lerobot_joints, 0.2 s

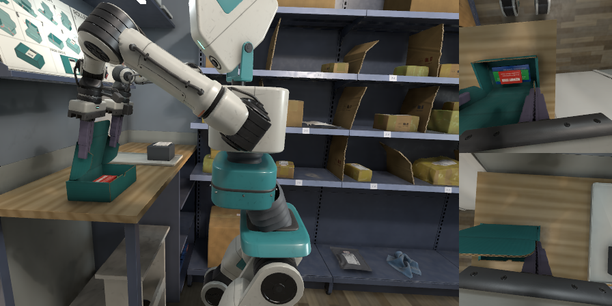R joints 124 27 -117 88 -68 75 58, 539 -142 152, 19 1 -98, -7 -100 -2, 2. L joints 124 12 -117 79 117 -74 64, 537 47 152, 19 0 -98, -9 100 -2, 2. Torso joints 310. Base. Camera 60 782 339, 4 -98 -21, -100 -4 4
{"right_j1.pos": 124.1, "right_j2.pos": 27.2, "right_j3.pos": -117.2, "right_j4.pos": 88.2, "right_j5.pos": -68.1, "right_j6.pos": 75.1, "right_j7.pos": 57.6, "right_grip.pos": 2, "left_j1.pos": 123.5, "left_j2.pos": 11.8, "left_j3.pos": -116.9, "left_j4.pos": 79.5, "left_j5.pos": 116.9, "left_j6.pos": -74.1, "left_j7.pos": 63.7, "left_grip.pos": 2, "t1.pos": 310.0, "forward.pos": 0.0, "left.pos": 0.0, "turn_left.pos": 0.0}

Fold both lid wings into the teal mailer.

{"right_j1.pos": 129.2, "right_j2.pos": 32.2, "right_j3.pos": -122.3, "right_j4.pos": 108.0, "right_j5.pos": -85.3, "right_j6.pos": 62.7, "right_j7.pos": 76.1, "right_grip.pos": 2, "left_j1.pos": 130.2, "left_j2.pos": 13.9, "left_j3.pos": -122.4, "left_j4.pos": 99.3, "left_j5.pos": 101.8, "left_j6.pos": -60.2, "left_j7.pos": 83.5, "left_grip.pos": 2, "t1.pos": 309.7, "forward.pos": 0.0, "left.pos": 0.0, "turn_left.pos": 0.0}
